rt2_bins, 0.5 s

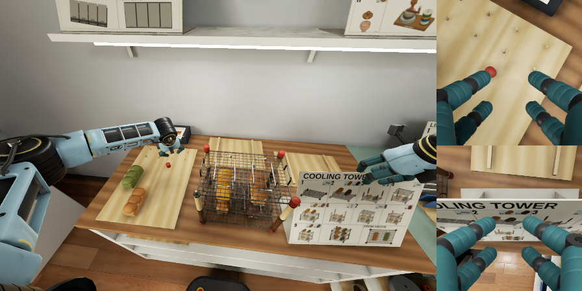R 424 -411 1163, 24 2 -97, 9 -100 0, 26, tips 18 -21 131, 19 21 131, -19 21 131, -19 -22 131. L 602 285 1010, 40 24 -89, 50 -87 -1, 37, tips 18 27 131, 19 -26 131, -19 -26 131, -19 26 131. Base. Head 6 44. Camera 135 8 1518, 71 8 -70, 10 -99 0

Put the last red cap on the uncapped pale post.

0 128 128 128 128 128 128 195 128 128 128 128 128 128 128 128 128 128 128 128 143 165 89 125 133 127 171 128 128 128 128 128 128 128 128 128 128 128 128 128 128 128 128 128
